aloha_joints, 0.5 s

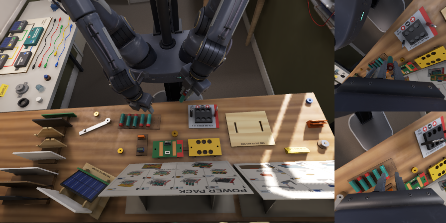R joints -23 31 -11 119 -5 33 43, 377 -88 956, -1 20 -98, 42 89 17, 25. L joints -6 17 10 120 -3 44 -31, 361 80 1038, -1 -36 -93, 75 61 -25, 17. Torso joints 576. Base. Camera 787 77 1659, -49 -10 -87, 0 99 -11
[-0.104, 0.292, 0.180, 2.090, -0.045, 0.771, -0.542, 0.15, -0.404, 0.540, -0.184, 2.080, -0.088, 0.580, 0.755, 0.23, 0.576, 0.000, 0.000, 0.000]

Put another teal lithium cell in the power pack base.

[-0.159, 0.394, 0.177, 1.993, -0.452, 0.920, -0.877, 0.00, -0.507, 0.649, -0.254, 2.039, -0.334, 0.595, 0.663, 0.23, 0.576, 0.000, 0.000, 0.000]
